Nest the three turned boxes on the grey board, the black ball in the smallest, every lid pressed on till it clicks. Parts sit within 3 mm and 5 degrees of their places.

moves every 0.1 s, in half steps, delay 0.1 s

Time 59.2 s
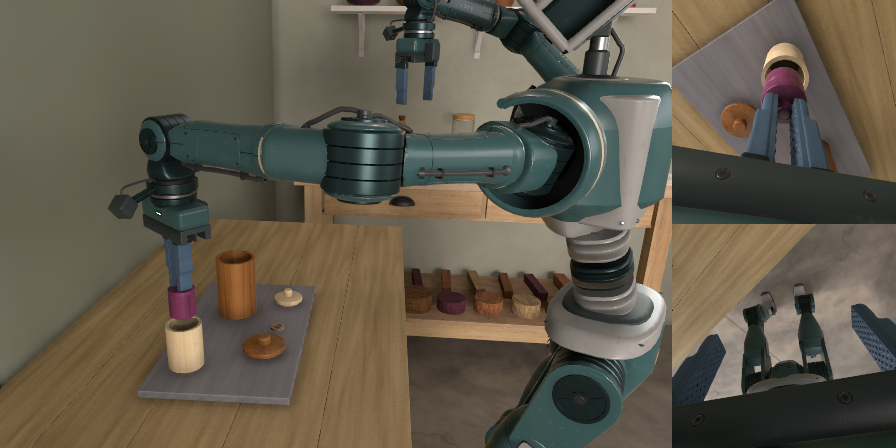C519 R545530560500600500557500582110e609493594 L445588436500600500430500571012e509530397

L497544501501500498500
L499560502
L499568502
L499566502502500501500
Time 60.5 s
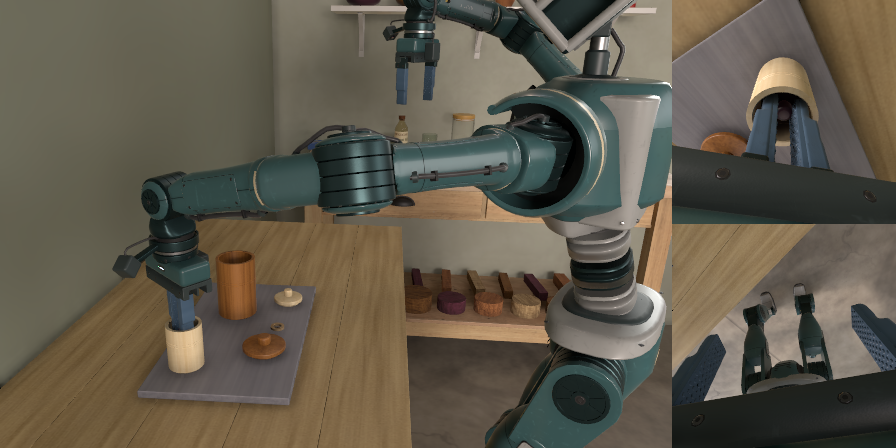C519 R545530560500600500557500582110e609493594 L445607436501600501430499571013e507534399

hold
hold
hold
L500490500
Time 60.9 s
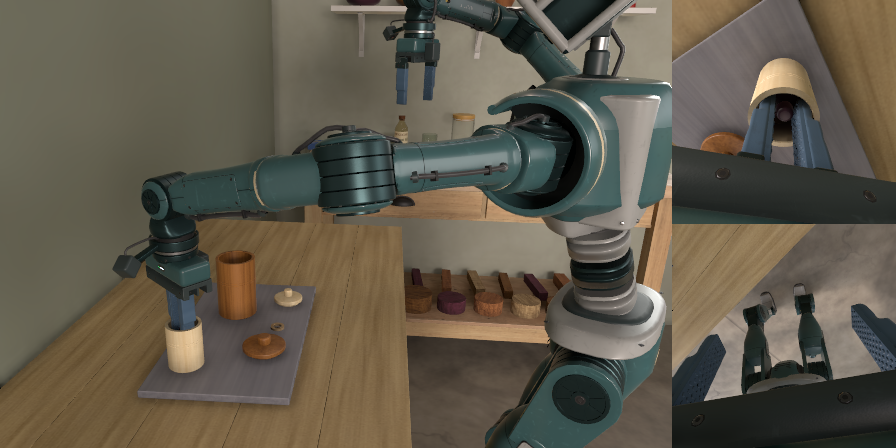C519 R545530560500600500557500582110e609493594 L445608436501600501430499571016e507534399

L500470500
L503448503
L507438509
L519438528
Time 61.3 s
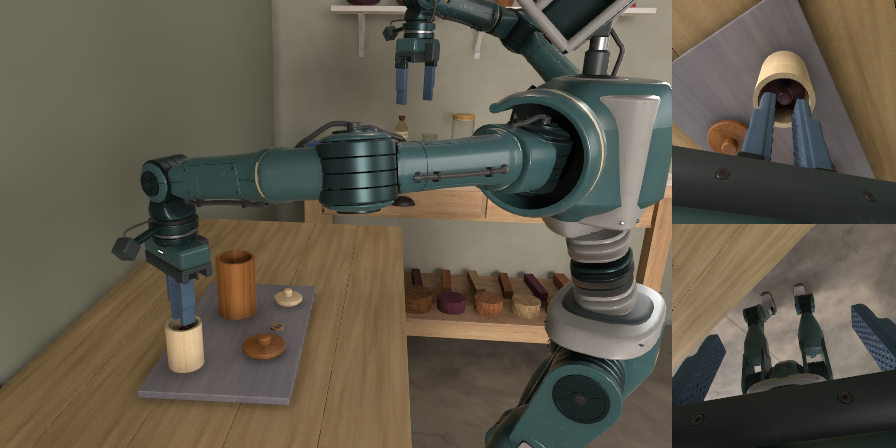C519 R545530560500600500557500582110e609493594 L445598437501600502430499571016e508533397

L535442554e498480504
L546450574e496478509
L553460584e490478518
L557472585e485486524
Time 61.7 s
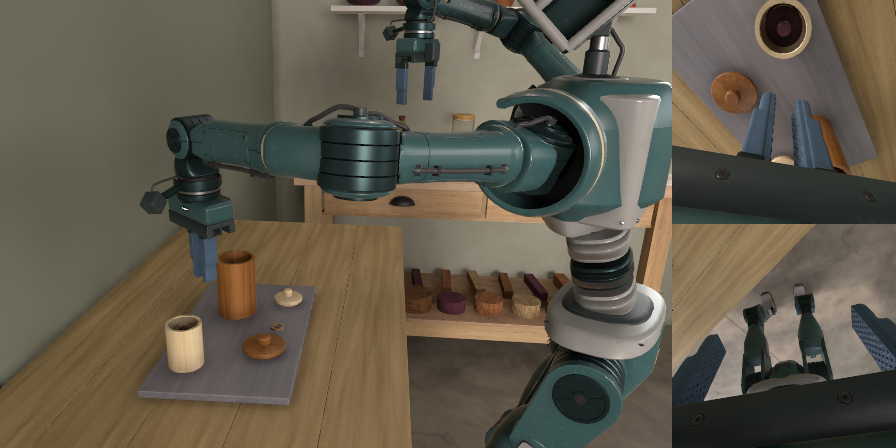C519 R545531560500600500557500582110e609493594 L454587452501600501430499571016e507528399

L556482587e483486530
L558492588
L557502590500500500500
L556518587
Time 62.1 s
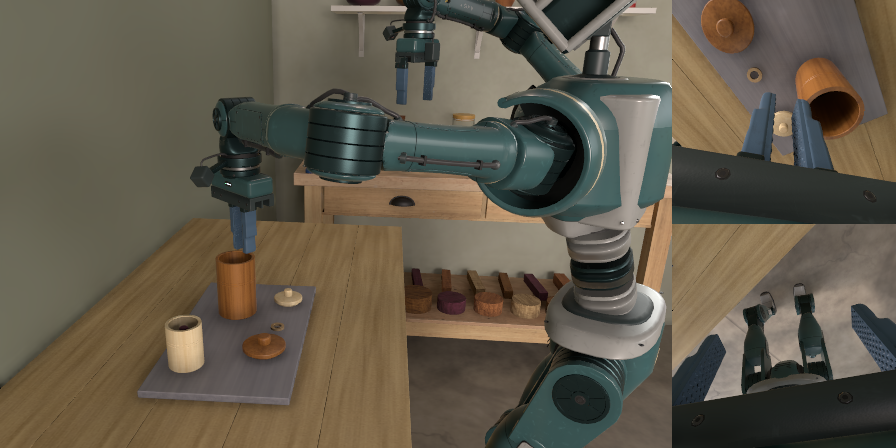C519 R545530560500600500557500582110e609493594 L467585472500600501430499571016e503526406

L553534584
L546552574500500500500
L536570559e480506552
L524576541500500500500
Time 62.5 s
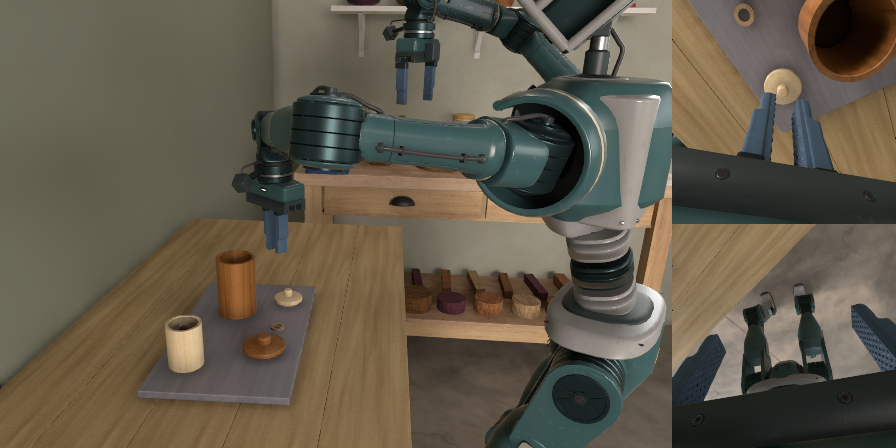C519 R545530560500600500557500582110e609493594 L476593487500600501430500571016e499526415

L514568523
L507554509499500502500
L504536502
L500520500
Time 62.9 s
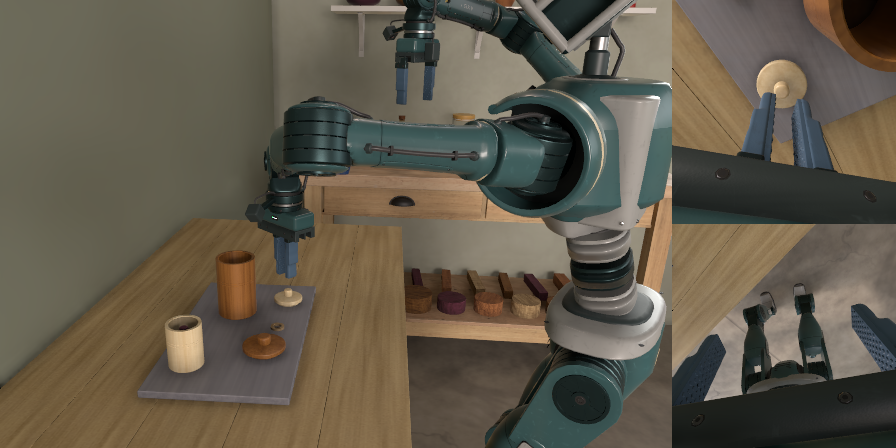C519 R545530560500600500557500582110e609493594 L479607491500600500429500571016e496529422

hold
hold
hold
hold
L503512499500500500516
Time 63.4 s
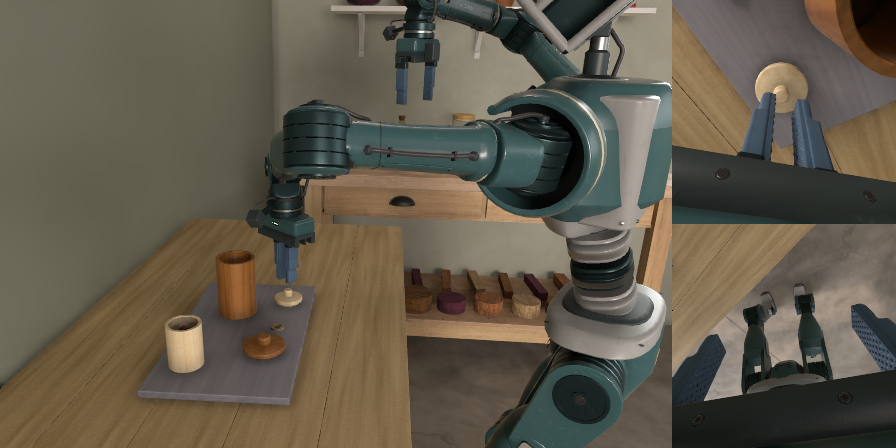C519 R545530560500600500557500582110e609493594 L479609491500600500430500571016e496530423

L504526500
L503534499
L500532500
L500524500
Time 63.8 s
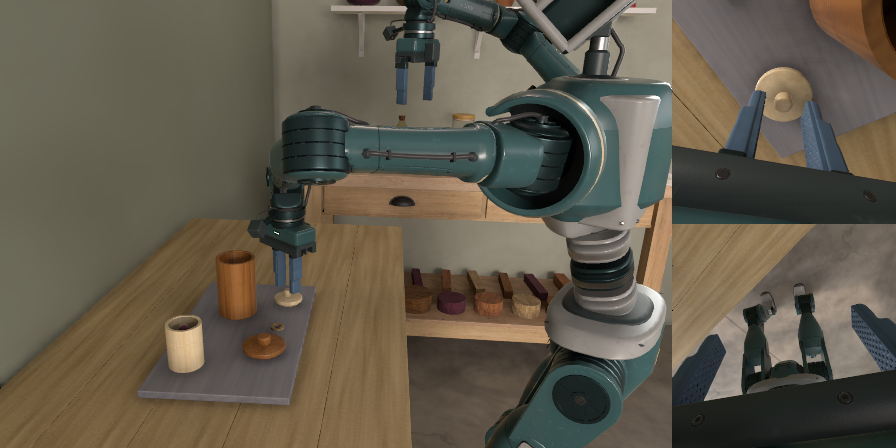C519 R545530560500600500557500582110e609493594 L479614491500600500430500571032e496532423

L500514500
hold
L500502500
hold
